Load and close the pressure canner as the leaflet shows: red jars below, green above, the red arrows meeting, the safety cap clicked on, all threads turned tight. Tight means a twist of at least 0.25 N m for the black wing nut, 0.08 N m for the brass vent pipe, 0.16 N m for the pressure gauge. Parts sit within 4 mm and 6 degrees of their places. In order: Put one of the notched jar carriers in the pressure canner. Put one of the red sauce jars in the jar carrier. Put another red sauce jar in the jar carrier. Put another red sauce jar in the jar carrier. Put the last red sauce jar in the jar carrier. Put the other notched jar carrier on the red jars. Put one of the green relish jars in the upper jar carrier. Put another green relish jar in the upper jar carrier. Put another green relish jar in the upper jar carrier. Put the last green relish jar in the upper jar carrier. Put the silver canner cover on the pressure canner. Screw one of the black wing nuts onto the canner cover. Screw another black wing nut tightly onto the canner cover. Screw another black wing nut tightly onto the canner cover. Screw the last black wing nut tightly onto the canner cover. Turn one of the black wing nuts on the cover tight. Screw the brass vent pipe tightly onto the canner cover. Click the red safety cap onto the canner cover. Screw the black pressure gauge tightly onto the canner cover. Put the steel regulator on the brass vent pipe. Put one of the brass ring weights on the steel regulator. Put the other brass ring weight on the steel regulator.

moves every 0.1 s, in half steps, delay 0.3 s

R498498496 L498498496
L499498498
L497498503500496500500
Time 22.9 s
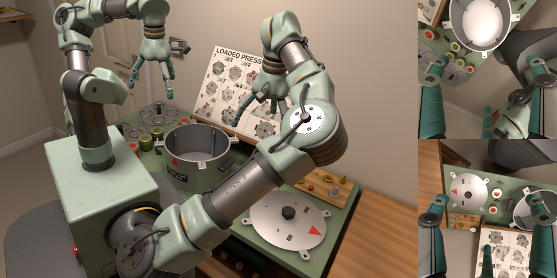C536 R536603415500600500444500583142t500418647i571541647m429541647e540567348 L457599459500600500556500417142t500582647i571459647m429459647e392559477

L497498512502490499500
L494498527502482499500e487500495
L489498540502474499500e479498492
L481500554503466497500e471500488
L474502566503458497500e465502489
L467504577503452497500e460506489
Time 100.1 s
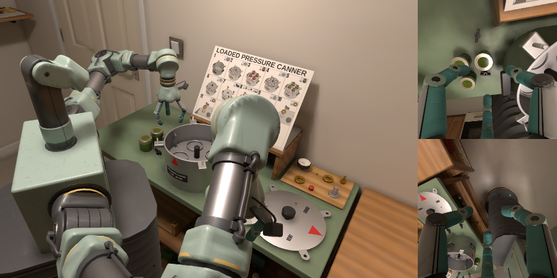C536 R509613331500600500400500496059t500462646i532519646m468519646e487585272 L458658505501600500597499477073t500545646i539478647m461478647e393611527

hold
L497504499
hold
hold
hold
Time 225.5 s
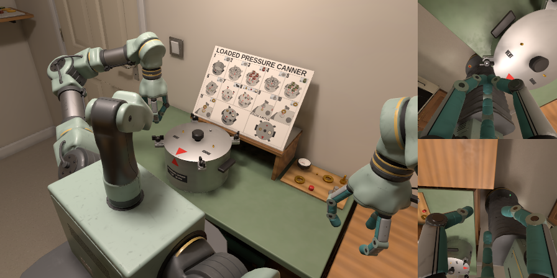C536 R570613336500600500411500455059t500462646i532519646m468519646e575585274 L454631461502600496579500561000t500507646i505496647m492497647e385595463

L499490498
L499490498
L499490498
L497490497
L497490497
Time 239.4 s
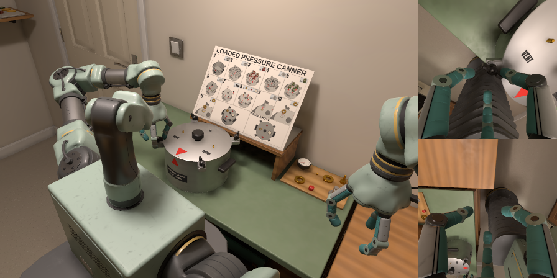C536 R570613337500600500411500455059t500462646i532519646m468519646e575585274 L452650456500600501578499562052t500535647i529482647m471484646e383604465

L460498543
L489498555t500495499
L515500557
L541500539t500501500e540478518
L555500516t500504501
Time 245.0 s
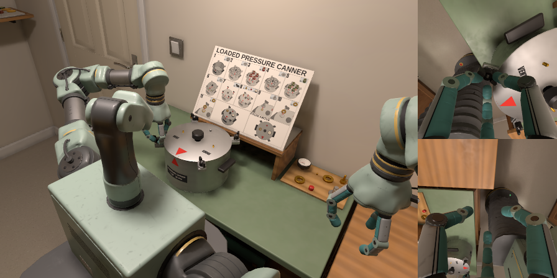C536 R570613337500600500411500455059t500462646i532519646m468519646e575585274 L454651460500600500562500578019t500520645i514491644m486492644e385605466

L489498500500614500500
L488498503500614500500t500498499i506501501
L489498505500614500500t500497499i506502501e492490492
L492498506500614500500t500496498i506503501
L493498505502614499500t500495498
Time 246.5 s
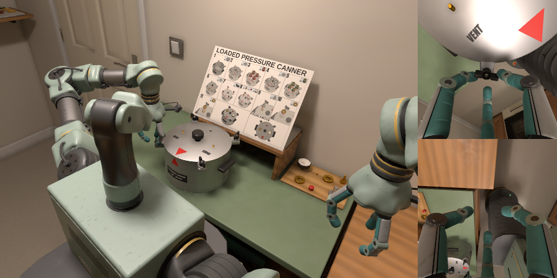C536 R570613336500600500411500455059t500462646i532519646m468519646e575585274 L450652461501600500567500426035t500529648i520484647m481489646e381604463

L504494500502474499500t500495495i518507499
L511476495501470497500t500495496i518508500m495497500
L519456490501476497500t500496497i518507500
L537448475501476497500t500497498
L552458458500470500500t500503501i497497500
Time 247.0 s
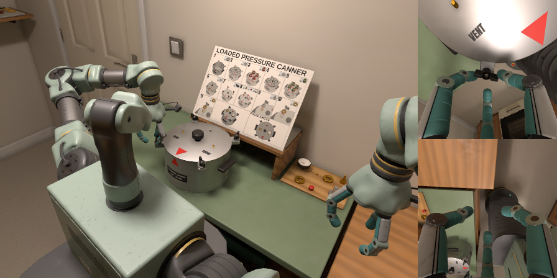C536 R570613336500600500411500455059t500462646i532519646m468519646e575585274 L450652461500600500572500431041t500529646i523484646m475485646e381604463

L563470449500462500500t500506503i491496501
L568478445500458500500t500506503i490495501
L570484444500456500500i493497500e587466515
L571486446500456500500t500502501
L571490446499456498500i498499500
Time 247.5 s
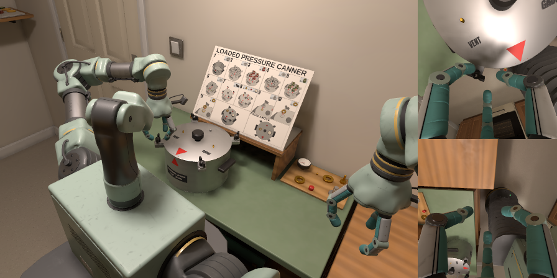C536 R570613336500600500411500455059t500462646i532519646m468519646e575585274 L459644456501600501585500448048t500528645i535487646m473484646e390598465

L572492445499456498500
L572496444499456498500
L570500444497456499500
L570502444497456499500
L568504445500456500500
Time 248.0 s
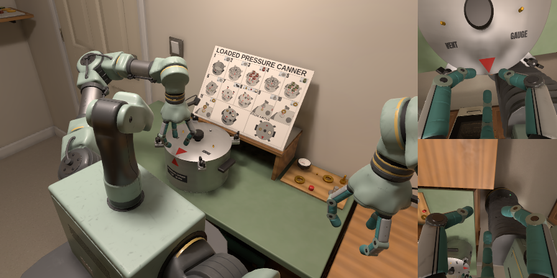C536 R570613336500600500411500455059t500462646i532519646m468519646e575585274 L474642444500600501597500477047t500532647i528484647m473484646e408592468

L564510451500462500500
L556516457500468500500
L535514470499478498500
L517508484
hold
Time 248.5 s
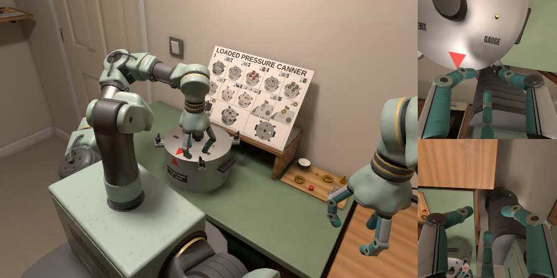C536 R570613336500600500411500455059t500462646i532519646m468519646e575585274 L489643433500600501600500508047t500532647i528484647m473484646e429590468

hold
hold
hold
hold
hold
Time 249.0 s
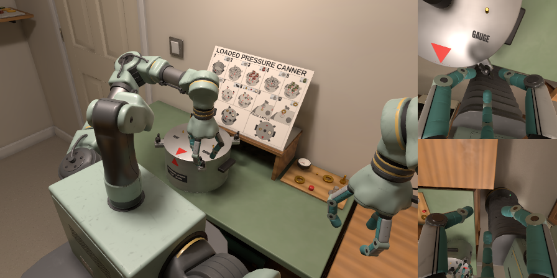C536 R570613336500600500411500455059t500462646i532519646m468519646e575585274 L494645429500600501598499518047t500532647i528484647m473484646e436591468

L496498502
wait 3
L492508497t500497500i498501500m502501500
L488516492500502500500t500495500i496502500m504502500
L488524492t500495500i496502500m504502500
L491524495498500501500t500495500i496502500m504502500
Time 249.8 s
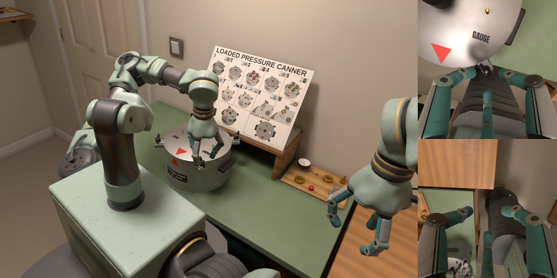C536 R570613336500600500411500455059t500462646i532519646m468519646e575585274 L494645429500600501598499518047t500532647i528484647m473484646e435591468

L497526499t500496500i496503500m504502500
L498524501498504501500t500497499i497502499m503502499
L494518502500534500500t500490496i488507495m512507495
L490508502500566500500t500498499i497502499m503502499
L489500505500592500500t500494498i492505497m508505497
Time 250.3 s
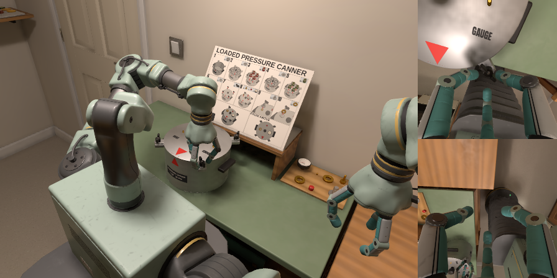C536 R570613336500600500411500455059t500462646i532519646m468519646e575585274 L493649428500600500598500518035t500525647i523487647m478487646e435594469

L487498505500602500500t500503502i504497503m495498503
L487498505500604500500t500501500i502499501m498499501
L490498507500606500500t500497499i498502499m501501500
L492498508500606500500t500497499i498502499m502501499
L493498509500606500500
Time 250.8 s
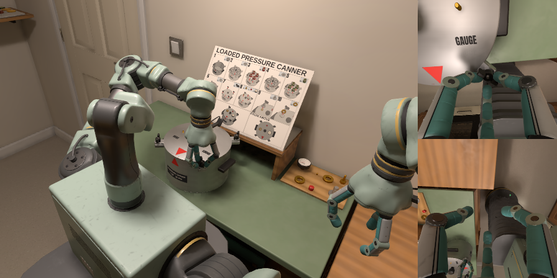C536 R570613336500600500411500455059t500462646i532519646m468519646e575585274 L492652429500600500596500473021t500521646i515491645m485492644e434594469

L493498509500606500500t500498499i501501500m499499500
L493498509500606500500i502501501m498499501
L495498509500606500500t500498499i503501501m498498501
L497498508500602500500t500496499i502502500m499500500
L496500506500584500500t500495499i502503500m501501500
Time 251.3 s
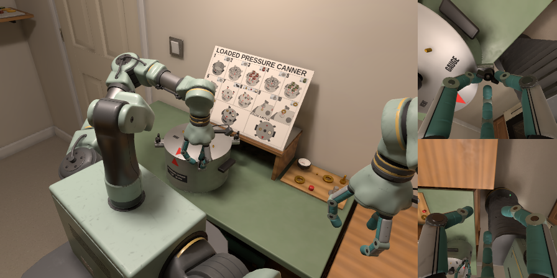C536 R570613336500600500411500455059t500462646i532519646m468519646e575585274 L492652431500600500550500414023t500524646i514489645m485491644e432592469

L495500504500562500500t500494498i502504499m502501499
L493500503501546502500i502505500m503501499
L496498500500496500500i504505500m501500499
hold
hold
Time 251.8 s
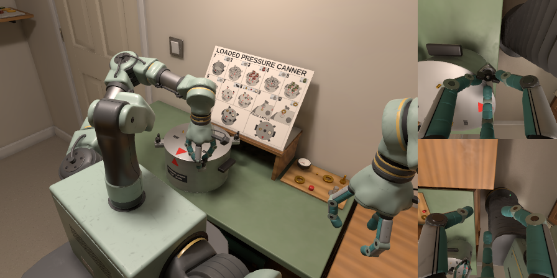C536 R570613336500600500411500455059t500462646i532519646m468519646e575585274 L493652433501600500487500401025t500526647i511486644m484491645e431591468

hold
hold
L496496500500486500500i502503501
L493490499500472500500t500497499i503502501m498499501
L485468500500468500500t500501500i508499502m494497502
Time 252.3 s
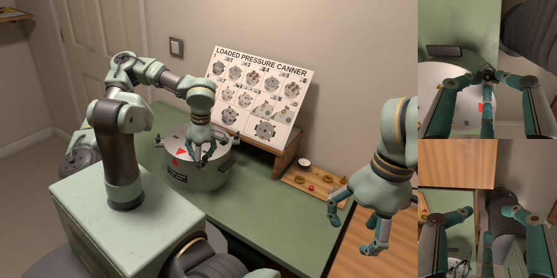C536 R570613336500600500411500455059t500462646i532519646m468519646e575585274 L492652433501600500489500401023t500525646i512487644m485491644e431591468

L471440504502470499500t500504500i511497501m491495502
L445420508502458499500t500504500i510498501m492495502
L416412512500442500500m495497501
L397414513500428500500
L387414515500422500500
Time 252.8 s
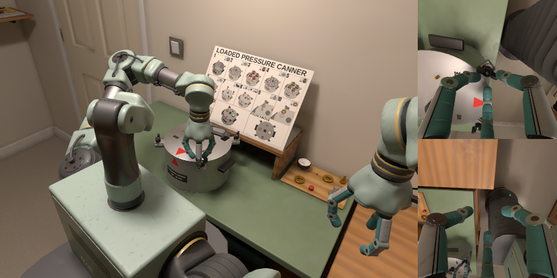C536 R570613336500600500411500455059t500462646i532519646m468519646e575585274 L491648433501600500505500400032t500527647i519487646m480488645e429589468

L386416514500420500500
L387416515498420501500
L388420524499420503500
L389424534499422503500
L391436555501438502500
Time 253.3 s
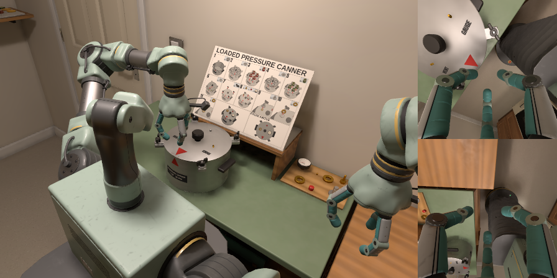C536 R570613336500600500411500455059t500462646i532519646m468519646e575585274 L471630436501600501552500414041t500529646i525486646m475486646e407583464

L398450572500458500500
L414468580
L434482576501492502500
L460490554
hold
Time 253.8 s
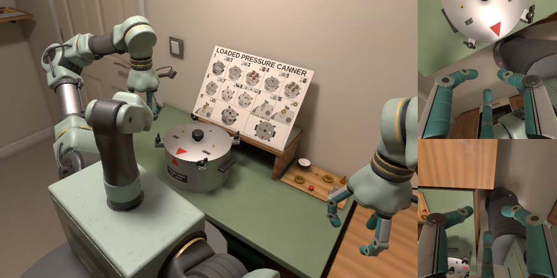C536 R570613336500600500411500455059t500462646i532519646m468519646e575585274 L448615445501600500587499450041t500529646i525486646m475486646e384584457

hold
hold
hold
hold
hold
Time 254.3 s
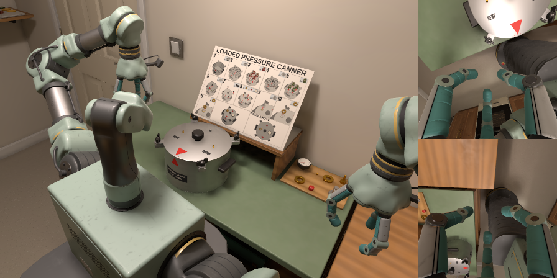C536 R570613337500600500411500455059t500462646i532519646m468519646e575585274 L439613455500600500588500453041t500529646i525486646m475486646e377586454

hold
L501498497
hold
hold
hold
hold
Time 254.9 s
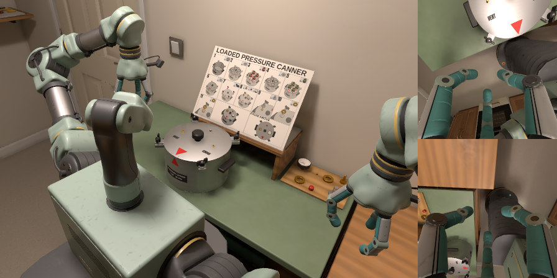C536 R570613337500600500411500455059t500462646i532519646m468519646e575585274 L440613455500600500588500453041t500529646i525486646m475486646e377586454

B500500503
B501498512
B502497524
B504495537
B505494549
B505492560
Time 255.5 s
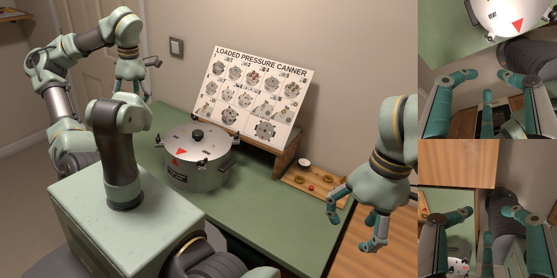C536 R570613339500600500412500453059t500462646i532519646m468519646e576585275 L437613455500600500589500455041t500529646i525486646m475486646e376586453

B506492568
B507491573
B507491577
B507491578
B507491577
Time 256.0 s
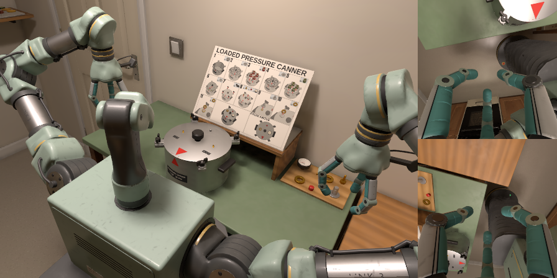C536 R573613362500600500423500436059t500462646i532519646m468519646e591585299 L419613448500600500597500474041t500529646i525486646m475486646e361586436

B507491573
B506491568
B506492560
B505494550
B504496539
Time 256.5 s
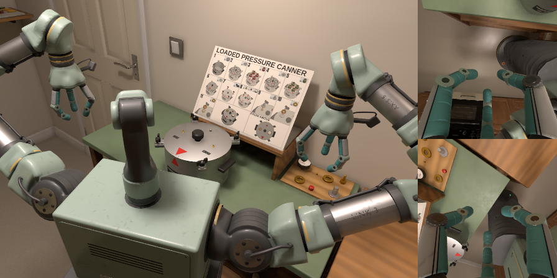C536 R568613394500600500444500417059t500462646i532519646m468519646e603585338 L397613434500600500600500502041t500529646i525486646m475486646e344586405

B502497526
B501498513
hold
hold
hold
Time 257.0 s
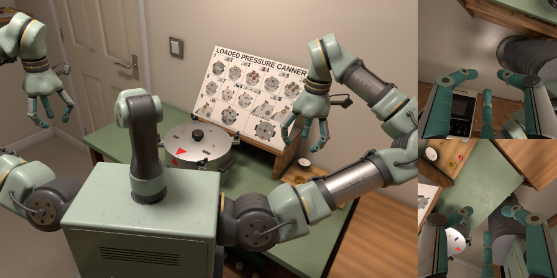C536 R562613410500600499457500410059t500462646i532519646m468519646e605585363 L387613425500600500599500517041t500529646i525486646m475486646e338586385

hold
R530498500500508500500t500501500i499500500m501499500
R564498503500516500500t500503500i497498500m503498500
R603502508501526502500t500512497i485491496m515491496
R624510515503530501500t500502500i498499500m502499500
